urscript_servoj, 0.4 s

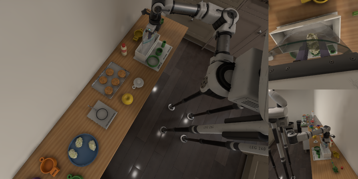R joints 86 98 -84 104 -80 93 26, 654 -264 1026, 0 1 -100, -12 -99 -1, 28. Torso joints 687. Base. Camera 527 347 1700, 10 -30 -95, -91 -41 3
servoj([1.4924, 1.7163, -1.4730, 1.8182, -1.4004, 1.6246, 0.4589])
rq_move(190)
set_torso([0.687])
set_base([0.000, 0.000, 0.0000])

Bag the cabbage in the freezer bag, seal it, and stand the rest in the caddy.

rq_move(154)
